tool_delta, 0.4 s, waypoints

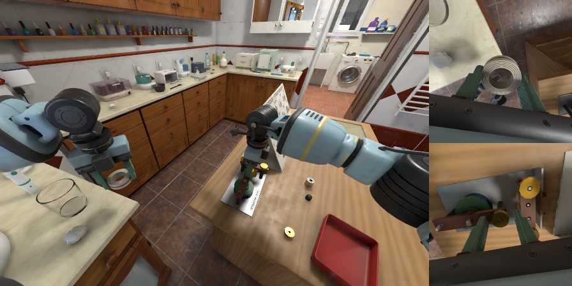R 136 404 370, -1 100 0, 44 0 90, 43. L -268 326 260, 1 100 -1, 86 0 51, 56. Base. Head 9 37. Camera 487, 0 60 80, 100 0 0

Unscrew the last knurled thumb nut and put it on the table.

R501500502500500501477 L500500500500500500492 B500500500
